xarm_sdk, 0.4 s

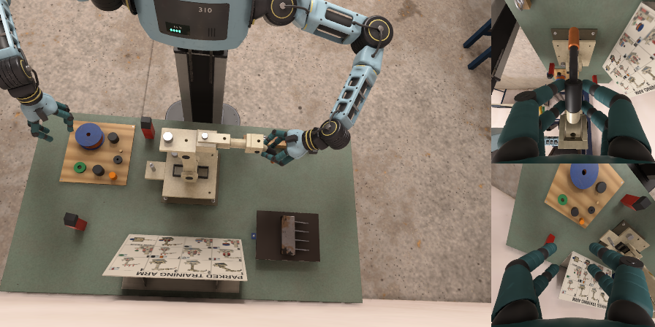R 391 -378 352, 21 15 -97, -57 82 0, 45, tips 19 -31 131, 19 30 131, -19 30 131, -19 -30 131. L 401 257 345, 0 -70 -71, 100 0 0, 18, tips 19 18 130, 19 -17 131, -19 -17 130, -19 18 131. Base. Camera 797 96 1325, -33 9 -94, -5 99 11
right.set_servo_cartesian([391.0, -378.2, 352.3, -180.0, 14.9, -144.9])
right.set_gripper_position(343)
right.move_thumb(18.6, -30.8, 131.3)
right.move_index(18.6, 30.5, 130.7)
right.move_middle(-18.6, 30.5, 130.7)
right.move_ring(-18.6, -30.5, 131.2)
left.set_servo_cartesian([400.5, 256.7, 345.0, -179.7, 44.7, 90.3])
left.set_gripper_position(140)
left.move_thumb(18.6, 17.7, 130.4)
left.move_index(18.6, -17.0, 130.8)
left.move_middle(-18.6, -16.8, 130.4)
left.move_ring(-18.6, 17.8, 130.9)
base.move(0.0, 0.0, 0.0)

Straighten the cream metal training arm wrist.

right.set_servo_cartesian([390.7, -378.2, 352.5, -180.0, 15.0, -144.9])
right.move_thumb(18.6, -30.2, 130.6)
right.move_index(18.6, 30.9, 130.7)
right.move_middle(-18.6, 30.9, 130.7)
right.move_ring(-18.6, -31.1, 130.7)
left.set_servo_cartesian([399.7, 263.2, 354.9, -179.5, 33.7, 90.4])
left.set_gripper_position(29)
left.move_thumb(18.5, 4.5, 125.5)
left.move_index(18.6, 4.5, 121.1)
left.move_middle(-18.6, 3.6, 120.8)
left.move_ring(-18.6, -4.7, 121.0)
base.move(0.0, -0.1, 0.0)
